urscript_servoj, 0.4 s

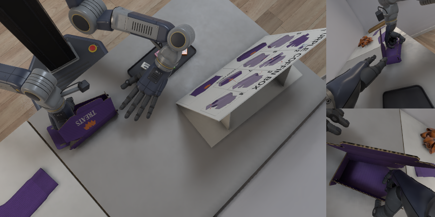R joints -12 20 -27 86 -2 -96 57, 411 -4 11, -37 14 -92, 87 -29 -40, 29, tips 16 17 107, 16 77 108, 6 43 74, -10 40 66, -21 39 60. L joints 0 31 37 71 28 -109 -87, 472 226 45, -9 -21 -97, -42 89 -15, 48, tips 68 -88 86, 34 -145 95, 6 -157 97, -23 -148 93, -49 -124 82. Torso joints 584. Base. Camera 758 126 916, -22 14 -97, 54 84 0
servoj([-0.2103, 0.3487, -0.4741, 1.4963, -0.0362, -1.6669, 0.9870]) # right
rq_move(179) # right
set_thumb([0.016, 0.017, 0.107]) # right
set_index([0.016, 0.077, 0.108]) # right
set_middle([0.006, 0.043, 0.074]) # right
set_ring([-0.010, 0.040, 0.066]) # right
set_little([-0.021, 0.039, 0.060]) # right
servoj([0.0048, 0.5350, 0.6521, 1.2364, 0.4816, -1.9059, -1.5171]) # left
rq_move(128) # left
set_thumb([0.068, -0.088, 0.086]) # left
set_index([0.034, -0.145, 0.095]) # left
set_middle([0.006, -0.157, 0.097]) # left
set_ring([-0.023, -0.148, 0.093]) # left
set_little([-0.049, -0.124, 0.082]) # left
set_torso([0.584])
set_base([0.000, 0.000, 0.0000])

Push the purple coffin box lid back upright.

servoj([-0.2101, 0.3526, -0.4688, 1.4637, -0.0165, -1.6616, 0.9811]) # right
rq_move(164) # right
set_thumb([0.015, 0.017, 0.106]) # right
set_index([0.015, 0.088, 0.112]) # right
set_middle([0.006, 0.044, 0.074]) # right
servoj([-0.0647, 0.4401, 0.8358, 1.4726, 0.5501, -2.0051, -0.9830]) # left
rq_move(126) # left
set_index([0.034, -0.146, 0.093]) # left
set_ring([-0.023, -0.148, 0.094]) # left
set_little([-0.050, -0.124, 0.081]) # left
set_base([0.000, 0.000, -0.0003])
